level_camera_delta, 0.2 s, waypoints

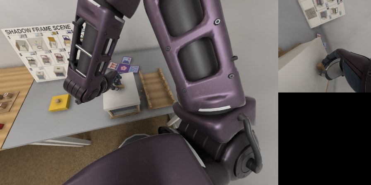R -96 351 251, 44 89 13, -22 -4 98, 9, tips 13 28 104, 19 49 106, 5 50 105, -8 36 47, -18 35 42. Base. Camera 501, 0 85 52, 100 0 0

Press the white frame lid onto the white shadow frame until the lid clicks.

R500505499499501499491t501514496i499493498m500495498r500500500l500500500 B500500500
